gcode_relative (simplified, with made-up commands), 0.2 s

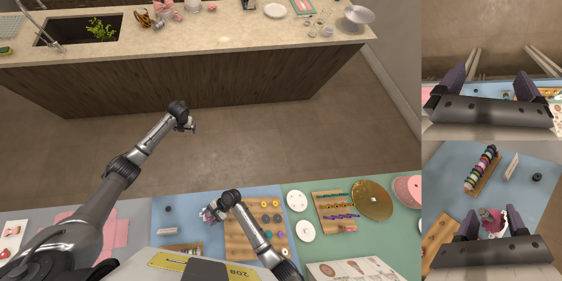R 122 3 165, -61 51 -60, 64 77 0, 54. L 542 202 272, 0 0 -100, 0 -100 0, 94. Base. Camera 215 9 1002, 36 5 -93, 15 -99 0

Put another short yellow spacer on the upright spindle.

T1 G91 G1 X20.6 Y-22.0 Z5.1
